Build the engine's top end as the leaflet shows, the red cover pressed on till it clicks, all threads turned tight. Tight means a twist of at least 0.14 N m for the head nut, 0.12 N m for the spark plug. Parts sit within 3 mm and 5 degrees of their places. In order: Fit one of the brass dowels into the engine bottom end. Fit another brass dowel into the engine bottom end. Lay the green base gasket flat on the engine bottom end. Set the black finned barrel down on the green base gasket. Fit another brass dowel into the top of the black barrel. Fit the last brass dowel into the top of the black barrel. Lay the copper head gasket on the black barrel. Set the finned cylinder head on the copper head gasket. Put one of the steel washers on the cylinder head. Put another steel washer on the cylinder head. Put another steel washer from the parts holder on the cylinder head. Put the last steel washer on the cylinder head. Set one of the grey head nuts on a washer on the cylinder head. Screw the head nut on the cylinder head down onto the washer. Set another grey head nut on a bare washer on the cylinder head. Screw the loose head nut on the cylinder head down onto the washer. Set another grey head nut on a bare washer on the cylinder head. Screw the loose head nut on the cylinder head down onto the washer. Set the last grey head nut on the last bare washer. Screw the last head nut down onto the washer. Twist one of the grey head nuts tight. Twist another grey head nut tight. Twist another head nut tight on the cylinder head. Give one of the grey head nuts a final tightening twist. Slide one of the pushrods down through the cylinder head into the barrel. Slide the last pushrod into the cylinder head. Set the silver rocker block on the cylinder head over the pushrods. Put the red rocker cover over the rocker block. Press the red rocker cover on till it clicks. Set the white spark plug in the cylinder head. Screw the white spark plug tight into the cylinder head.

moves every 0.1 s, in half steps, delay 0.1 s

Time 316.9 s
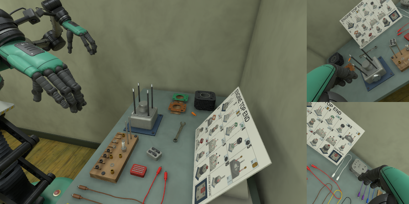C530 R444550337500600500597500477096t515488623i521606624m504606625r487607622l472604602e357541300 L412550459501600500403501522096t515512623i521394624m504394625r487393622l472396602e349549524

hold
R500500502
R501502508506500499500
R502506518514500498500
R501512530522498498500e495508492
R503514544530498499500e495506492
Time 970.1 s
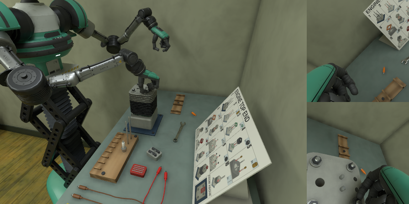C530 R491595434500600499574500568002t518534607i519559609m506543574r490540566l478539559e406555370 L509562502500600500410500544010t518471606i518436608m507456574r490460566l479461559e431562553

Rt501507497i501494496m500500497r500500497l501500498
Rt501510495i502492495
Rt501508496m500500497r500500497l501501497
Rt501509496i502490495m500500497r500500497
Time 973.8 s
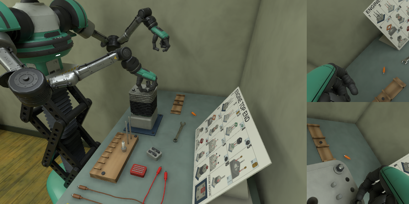C530 R491595435500600499596500529001t516535607i519558609m506545563r490543556l478542551e405558372 L509562502500600500410500544010t518471606i518436608m507456574r490460566l479461559e431562553

hold
hold
R500502496500502500500
hold
hold
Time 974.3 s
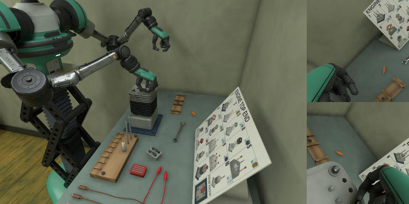C530 R491595435500600499598500517001t516535607i519558609m506545563r490543556l478542551e405559373 L509562502500600500410500544010t518471606i518436608m507456574r490460566l479461559e431562553

R500504496500520500500
R500504496500538500500
R500504496500530500500
hold
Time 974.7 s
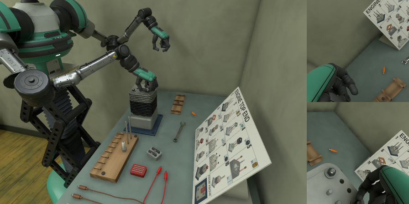C530 R491595435500600499600500502001t516535607i519558609m506545563r490543556l478542551e406560375 L509562502500600500410500544010t518471606i518436608m507456574r490460566l479461559e431562553

hold
hold
hold
hold
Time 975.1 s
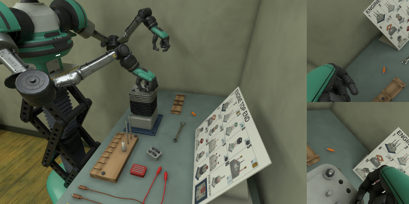C530 R491595435500600500600500500001t516535607i519558609m506545563r490543556l478542551e406560376 L509562502500600500410500544010t518471606i518436608m507456574r490460566l479461559e431562553

R500504496500522500500
R500504496500538500500
R500504496500530500500
hold
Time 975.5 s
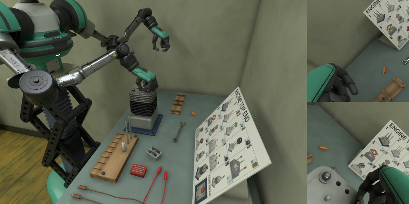C530 R491595435501600500599499485002t516535607i519558609m506545563r490543556l478542551e407561378 L509562502500600500410500544010t518471606i518436608m507456574r490460566l479461559e431562553

hold
hold
hold
hold
R500504496498512502500
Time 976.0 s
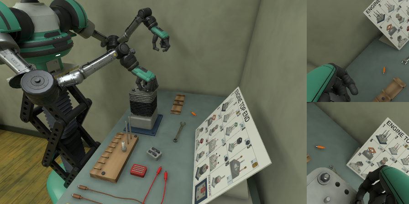C530 R491595435501600500599499483002t516535607i519558609m506545563r490543556l478542551e407561379 L509562502500600500410500544010t518471606i518436608m507456574r490460566l479461559e431562553

R500504496498520502500
R500504496500518500500e505498508
hold
hold
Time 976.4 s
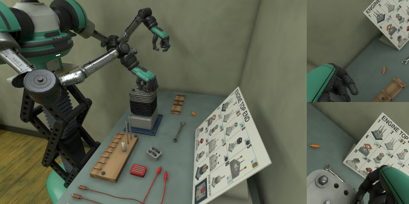C530 R491595435501600499597499474002t515535607i519558609m506545563r490543556l478542551e408561381 L509562502500600500410500544010t518471606i518436608m507456574r490460566l479461559e431562553

hold
hold
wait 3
R500502498t506517490i503484490
R500500500500500500500t499500500i500499500
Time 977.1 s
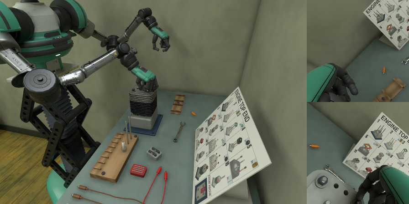C530 R491595435501600499597499474002t515535607i519558609m506545563r490543556l478542551e408561380 L509562502500600500410500544010t518471606i518436608m507456574r490460566l479461559e431562553

Rt500499500i500501500
R500496500t500498500i500502500
R498478500t501498500i500503500
R492456501500496500500t501497500i500503500
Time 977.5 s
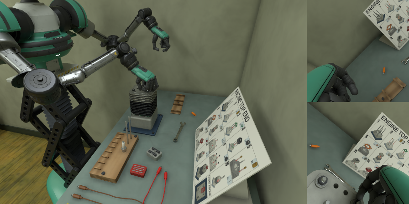C530 R491594434500600499597499474004t515533607i519559609m506545563r490543556l478542551e408561381 L509562502500600500410500544010t518471606i518436608m507456574r490460566l479461559e431562553

R472446501500484500500i499504499m500499504r500499502l500499501
R452450499498474500500t501499499m500499506r500498506l500499503
R443470498500468500500t501500499r500499504l500499503
R445492496500466500500m500500506r500497504l501498506
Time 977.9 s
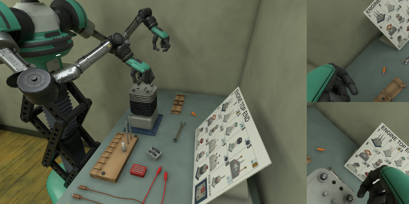C530 R484584435501600499599499487008t516531607i518563608m506544567r490541559l478541553e407559376 L509562502500600500410500544010t518471606i518436608m507456574r490460566l479461559e431562553

R454514501500468502500t501501500m500500506r500498504l500500503
R463526508500472502500i500499500m500500502l500500503
R475532509500482502500m500500502l500500502
R485530508500490500500m500500502r500500502l501499503
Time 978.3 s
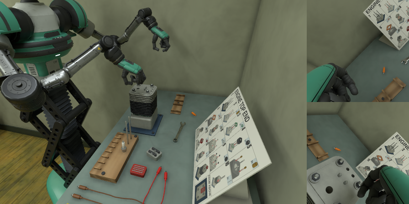C530 R474588436500600499600500510007t517531606i518563608m506544572r490539564l478540558e399561369 L509562502500600500410500544010t518471606i518436608m507456574r490460566l479461559e431562553

R494518503500496500500m500500502
R498506500r500501501
Rm500500501r500501501
R500500500
R500500502
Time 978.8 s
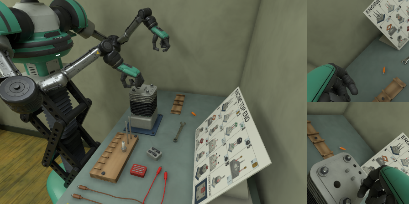C530 R474590436500600499599500511006t517532607i518563608m506543574r490540566l479539560e398562368 L509562502500600500410500544010t518471606i518436608m507456574r490460566l479461559e431562553

R497506510500504502500e509498507
R496512519498508502500
R498520514498508502500
R499522506500504500500
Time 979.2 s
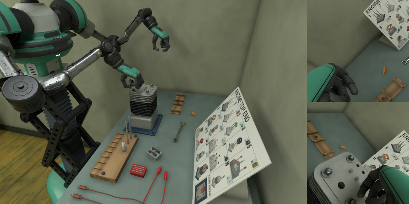C530 R473592439499600499600501508006t517532607i518563608m506543574r490540566l479539560e400562370 L509562502500600500410500544010t518471606i518436608m507456574r490460566l479461559e431562553

R498516502
hold
hold
hold
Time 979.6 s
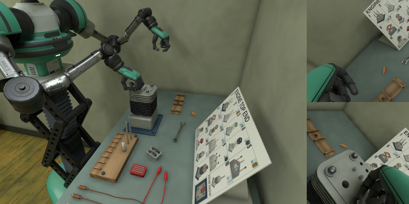C530 R473595439499600499600501507006t517532607i518563608m506543574r490540566l479539560e399563371 L509562502500600500410500544010t518471606i518436608m507456574r490460566l479461559e431562553

Rt500502500i500497500
Rt500505500i501494500
hold
Ri501494500
Rt500500499i500497498m500500499l500500499
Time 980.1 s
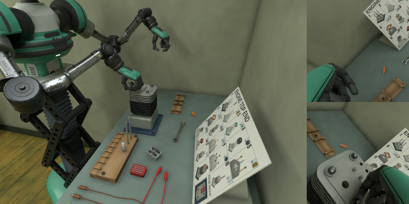C530 R473595439499600499600501507001t517535607i518559609m506544574r490540566l479539560e399563371 L509562502500600500410500544010t518471606i518436608m507456574r490460566l479461559e431562553

Rt501504497i501493496m500500497r500500497l500500498
Rt501509495i502490494l501500497
Ri502490494m500500497r500500497
Rm500500497r500500497l501500497
Rm500500497r500500497
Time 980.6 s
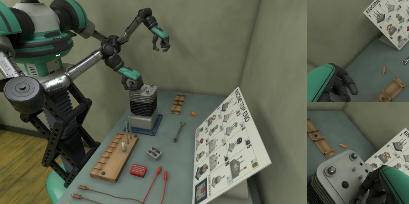C530 R473595439499600499600501507001t517535606i519558609m506544572r490540563l479539557e399563371 L509562502500600500410500544010t518471606i518436608m507456574r490460566l479461559e431562553

Rm500500497r500500497l500500498
Rm500500497r500500497l500500498
hold
Rt502512493i503487492m500500497r500501498l500501498
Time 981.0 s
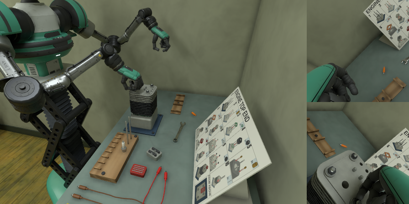C530 R473595439499600499600501507001t517535606i518558609m506544567r490540560l479539554e399563371 L509562502500600500410500544010t518471606i518436608m507456574r490460566l479461559e431562553

R500502498t503521487i505479485
Rt505528480i507474478m500501498
Rt505528479m500501498r499501499l500501499
Ri507473477r499501498
Rl500501499
Rm500500499r500501499l500501499
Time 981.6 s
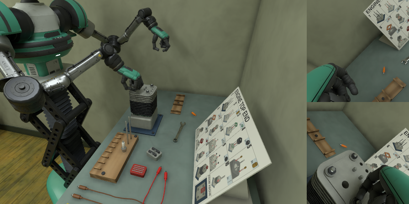C530 R473595439499600499600501507001t517535606i518558609m506545563r490541557l478541552e399563371 L509562502500600500410500544010t518471606i518436608m507456574r490460566l479461559e431562553

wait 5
R500504500500502500500
R500502500500510500500
R500502500500518500500
R500504498500524500500
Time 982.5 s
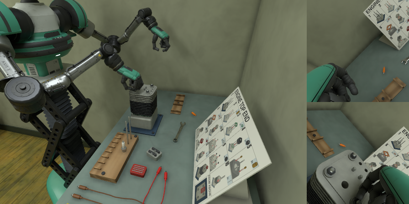C530 R473595439499600499600501503001t517535606i518559609m506545563r490542556l478542551e399563371 L509562502500600500410500544010t518471606i518436608m507456574r490460566l479461559e431562553

R500504498500526500500
R500504498500526500500
R502504498500524500500
hold
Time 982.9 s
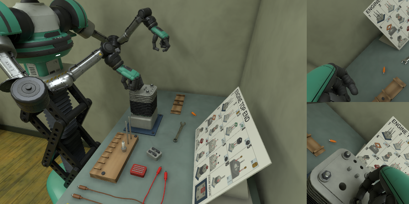C530 R473595439500600499599500486001t516536606i518559609m506545563r490542556l478542551e400565375 L509562502500600500410500544010t518471606i518436608m507456574r490460566l479461559e431562553

R502504498498508500500
hold
hold
hold
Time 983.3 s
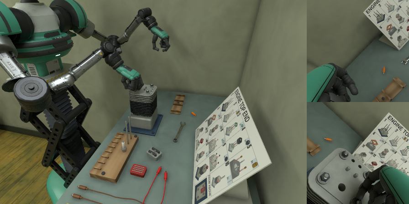C530 R473595439500600498598500482001t516535606i519559609m506545563r490542556l478542551e401566376 L509562502500600500410500544010t518471606i518436608m507456574r490460566l479461559e431562553

R500502498500500500500t503516491i503484490
R500500500t500499500i500499500
Ri500501500
R500498500t500498500i500502500
R500484500t500498500i500503500
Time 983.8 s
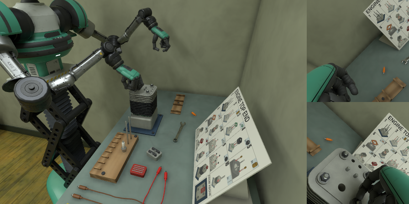C530 R473595439500600498598500482002t515534606i518559609m506545563r490542556l478542551e401566376 L509562502500600500410500544010t518471606i518436608m507456574r490460566l479461559e431562553

R500468500t500497500i499503500
R500462502t501497500i500503500m500499503r500499502l500499501
R500466502i499502499m500499507r500500504l500500503
R500478500t502499500i500501499m500498507r500499503l501498505
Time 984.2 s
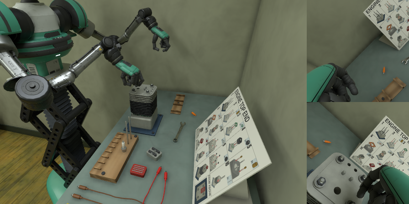C530 R473589439500600498598500482007t516531606i518563609m506544564r490541557l478541552e403564377 L509562502500600500410500544010t518471606i518436608m507456574r490460566l479461559e431562553

Rt501500500i500500499m500500506r500499506l500499503
Rm500500505r500499505l501497504
Rr500499505
Rr500500501l500500501
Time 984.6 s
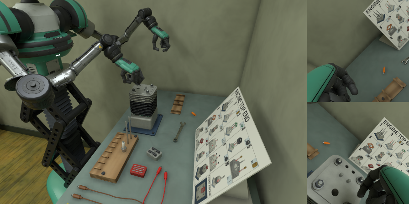C530 R473587439500600498598500482007t517531606i518563608m506543572r490540564l479539557e404564377 L509562502500600500410500544010t518471606i518436608m507456574r490460566l479461559e431562553

Rt501497504i499504506l500501500
Rt501486514i497517515m500500501l500501500
Rt501473518i497533516r500500501l500501501
Rt499464512i499536508l500500502
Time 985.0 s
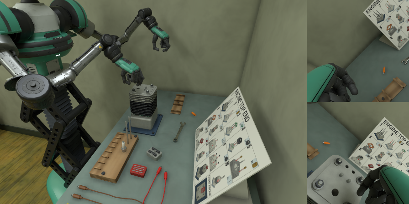C530 R473587439500600498598500482020t518523616i516574620m506543574r490540564l478539557e404564377 L509562502500600500410500544010t518471606i518436608m507456574r490460566l479461559e431562553

Rt498472504i500524501r500500502
Rt497484499i500511499
Rt498493498
Rt499497499
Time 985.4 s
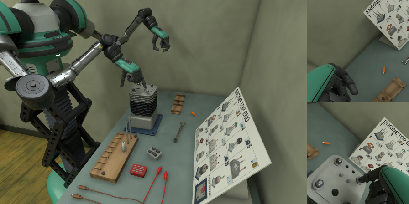C530 R473587439500600498598500482069t516490624i515605624m506543574r490540566l478539559e403564377 L509562502500600500410500544010t518471606i518436608m507456574r490460566l479461559e431562553

R498498496t500505501i500498501
R488492481500502500500t500512501i500493501e492494481
R474488465500504500500t500516501i500488501e482494466
R461484442500508498500t500512500i500487500e466496451
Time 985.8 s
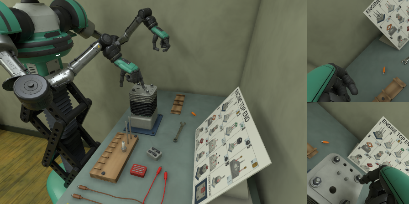C530 R472586437500600498598500481059t515497625i515599625m506543574r490540566l478539559e403563375 L509562502500600500410500544010t518471606i518436608m507456574r490460566l479461559e431562553

R457488424500512498500t500511500i500488500e451498443
R468510413500520498500t500513500i500488500e446498446
R484536411498526498500t500514500i500487500
R497556416498532498500t500512500i500488500
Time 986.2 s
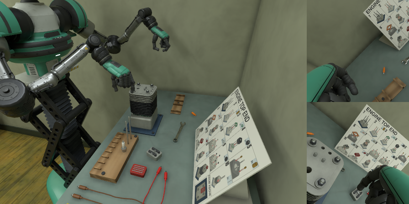C530 R464586421501600498595498470035t515512624i515583625m506543574r490540566l478539559e394563364 L509562502500600500410500544010t518471606i518436608m507456574r490460566l479461559e431562553

R502560423500532498500t500509500i500488500
R501558432500530498500t500508500i500488500
R500548442498526498500t500509500i500490500
R499536458498520498500t500503500i500494500
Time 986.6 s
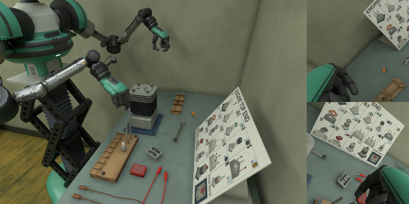C530 R464598406502600497586497450016t515524625i515568626m507543574r490540566l478539559e383564359 L509562502500600500410500544010t518471606i518436608m507456574r490460566l479461559e431562553

R499524472500514498500t500504500i500497500
R498512486t500504499i501495499l501500500
Rt501516496i502484495m500500498r500500498l501500498
Rt500502499i500498499m499500500r500500499l501500500
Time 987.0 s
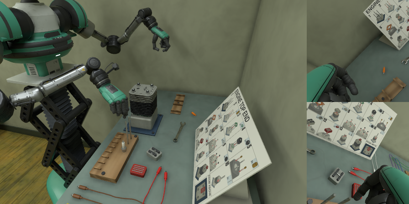C530 R464603400503600497582496443007t515530624i516562625m507543574r490540566l479539559e380565358 L509562502500600500410500544010t518471606i518436608m507456574r490460566l479461559e431562553

Rt499498501i499505501r499500500
Rt499493502m500500501r500500501l500500501
hold
hold
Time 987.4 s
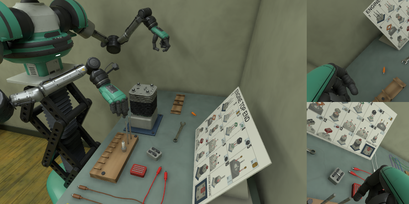C530 R464603401503600497582496443007t515531624i515563625m506543574r490540566l479539559e380565358 L509562502500600500410500544010t518471606i518436608m507456574r490460566l479461559e431562553

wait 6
R511506495
R521516490
R521524490498500500500
R515528492
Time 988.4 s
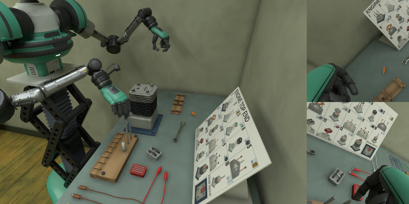C530 R466605399503600496582496443008t515530624i515563625m506543574r490540566l479539559e381566359 L509562502500600500410500544010t518471606i518436608m507456574r490460566l479461559e431562553

R508528495
R502524498e498500500
R500514500
hold
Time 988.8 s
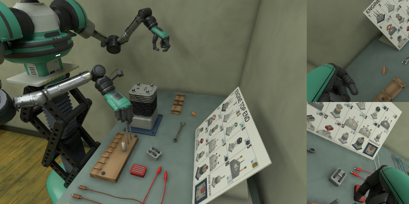C530 R468610398503600496582495443008t515530624i515563625m506543574r490540566l479539559e381566359 L509562502500600500410500544010t518471606i518436608m507456574r490460566l479461559e431562553

hold
hold
Rt500505500i500496500
hold
Rt500505500i500496500
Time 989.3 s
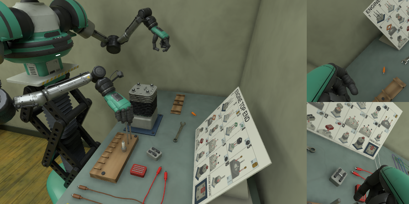C530 R468611398503600496582495443007t515531624i515562625m506543574r490540566l479539559e381566359 L509562502500600500410500544010t518471606i518436608m507456574r490460566l479461559e431562553

Rt500505500i500496500
Rt500504500i500496500
Rt500504500i500495500
Rt500501500i500497500
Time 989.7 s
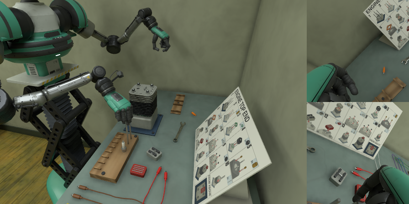C530 R468610398503600496582495443000t515537625i516558626m506543574r490540566l479539559e381566359 L509562502500600500410500544010t518471606i518436608m507456574r490460566l479461559e431562553

Rt501504498i501496498m500500499r500500499
Rt501509497i501492497m500500497r500500497l500500497
hold
Rm500500497r500500497l501500497
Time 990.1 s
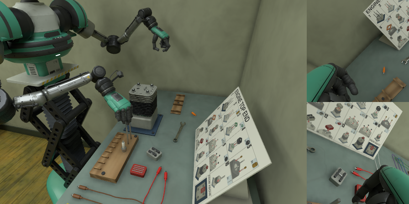C530 R468610398503600496582495443000t515538624i516556625m506543573r490540565l479539559e381566359 L509562502500600500410500544010t518471606i518436608m507456574r490460566l479461559e431562553

Rm500500497r500500497l501501498
Ri501492497m500500497r500500497l501501498
Rm500500497r500500497l500500498
Rm500500497r500500497l500500498
